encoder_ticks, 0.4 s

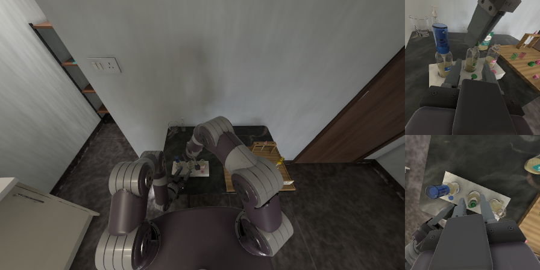R joints -27 34 38 83 7 6 -7, 478 29 145, 29 16 -94, 46 -89 -1, 34. L joints -6 61 60 86 -25 -103 -11, 419 62 104, 85 -50 -19, -51 -86 0, 50. Torso joints 760. Base. Head -6 49. Camera 21 -7 888, 66 -7 -75, -10 -100 0
1738,2431,2483,2993,2126,2111,1971,34,1985,2743,2726,3021,1762,873,1923,50,760,0,0,2048,1983,2602

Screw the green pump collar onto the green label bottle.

1739,2415,2478,3005,2118,2121,1979,34,1985,2743,2726,3021,1763,873,1923,50,760,0,0,2048,1984,2602
